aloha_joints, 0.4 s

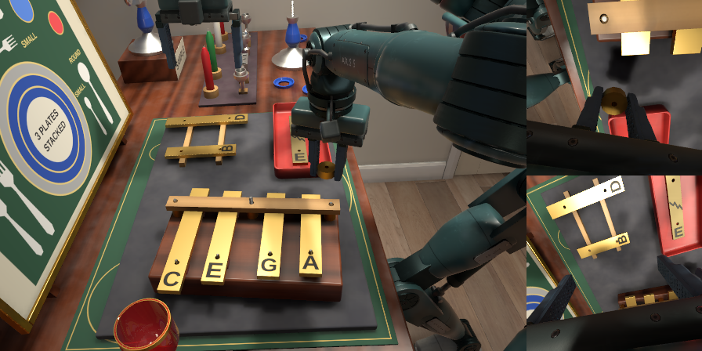R joints 119 40 -112 70 -69 96 -48, 546 -300 221, 1 0 -100, -96 27 -1, 110. L joints 108 -7 -106 86 110 -74 147, 372 -117 79, 1 0 -100, 85 -52 1, 30. Torso joints 263. Base. Camera 543 380 504, -10 -76 -64, -98 17 -6
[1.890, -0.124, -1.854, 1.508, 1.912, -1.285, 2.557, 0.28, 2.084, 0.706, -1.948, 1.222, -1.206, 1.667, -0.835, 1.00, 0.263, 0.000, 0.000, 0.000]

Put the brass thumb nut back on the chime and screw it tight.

[1.925, -0.064, -1.813, 1.342, 1.976, -1.401, 2.567, 0.00, 2.084, 0.705, -1.948, 1.222, -1.206, 1.667, -0.835, 1.00, 0.263, 0.000, 0.000, 0.000]
